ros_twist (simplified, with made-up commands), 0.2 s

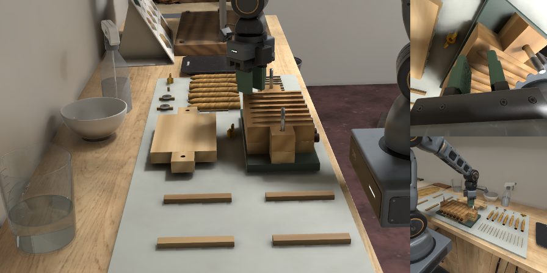R 406 -85 119, 0 0 -100, -75 -67 0, 28. Base. Camera 480 1206 557, 2 -92 -40, -100 -1 -3

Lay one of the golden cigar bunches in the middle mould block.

twist: {linear: {x: 0.096, y: -0.151, z: -0.017}, angular: {x: 0.02, y: 0.00, z: -1.71}}
gripper: {position: 0.028}
cmd_vel: {linear: {x: 0.000, y: 0.000}, angular: {z: 0.00}}
